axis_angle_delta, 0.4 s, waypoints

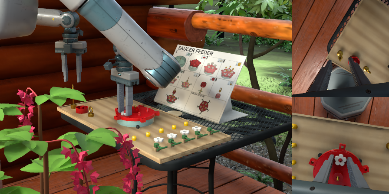R 507 -183 796, 0 0 -100, 38 93 0, 41. L 571 131 876, 0 0 -100, 31 -95 0, 49. Camera -816 -1031 1292, 84 48 -27, 50 -87 0

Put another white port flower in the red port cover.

right position: -0.4 -1.0 2.5; rotation: 0.01 0.23 -0.97 0.5
left position: 0.0 0.0 0.0
